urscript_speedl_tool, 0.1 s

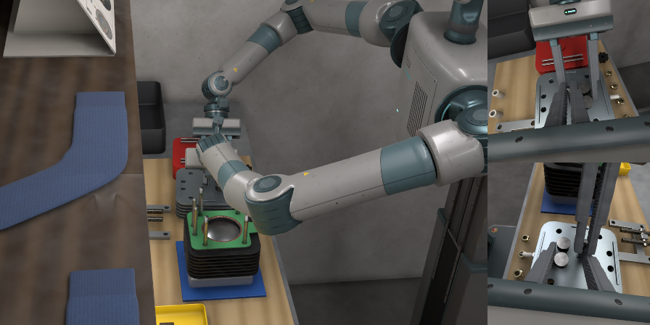R 9 1304 1740, 4 70 -71, -100 0 -5, 48. L -12 1264 1739, -5 71 70, 100 0 6, 7. Base. Camera 1394, 4 58 81, 100 -6 0

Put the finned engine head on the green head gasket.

speedl(in_tool([0.035, 0.000, -0.035, 0.00, 0.00, 0.00]), a=5) # right
rq_move(179) # right
speedl(in_tool([0.042, -0.001, -0.040, 0.00, 0.00, 0.00]), a=5) # left
rq_move(255) # left
set_base([0.000, 0.000, 0.00])
